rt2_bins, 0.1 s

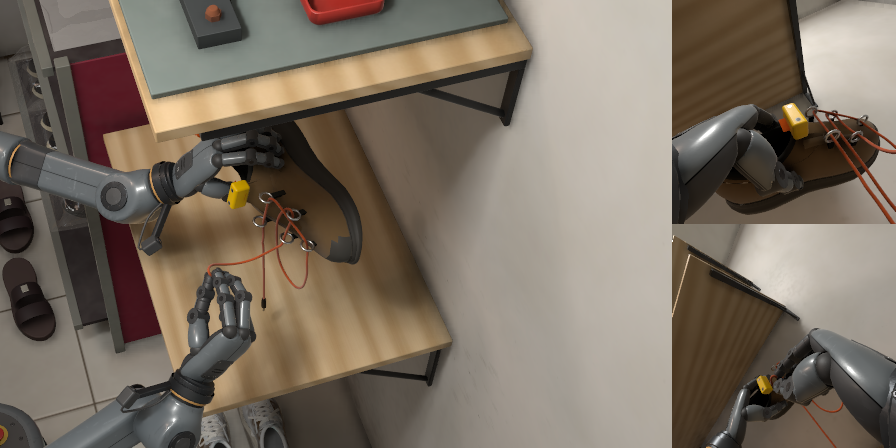R 539 -186 264, 26 90 35, 72 -42 56, 1, tips 17 37 123, 24 54 125, 6 54 124, -14 42 56. L 658 -59 301, 93 -31 -18, -19 -1 -98, 58, tips 17 -9 124, 27 -81 125, 6 -85 125, -16 -88 121. Camera 323 -1005 1558, 25 53 -81, 93 -36 5

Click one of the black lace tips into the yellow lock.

0 127 132 136 127 115 131 255 128 128 128 128 128 128 128 128 128 128 128 128 127 128 128 129 129 129 142 128 128 128 128 128 128 128 128 128 128 128 128
